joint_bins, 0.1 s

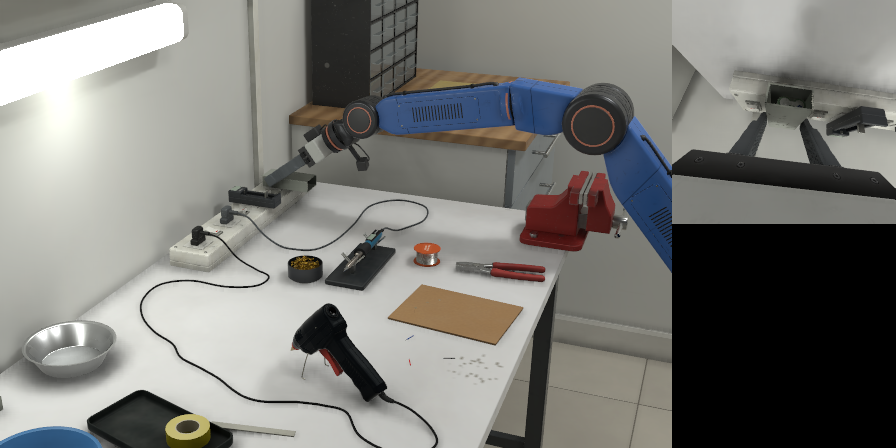R joints -42 34 67 5 25 -6, 1059 651 67, 57 56 -60, -70 71 0, 61. Camera -877 1313 790, 85 -36 -38, -39 -92 0

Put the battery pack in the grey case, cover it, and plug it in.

128 124 133 128 128 128 121
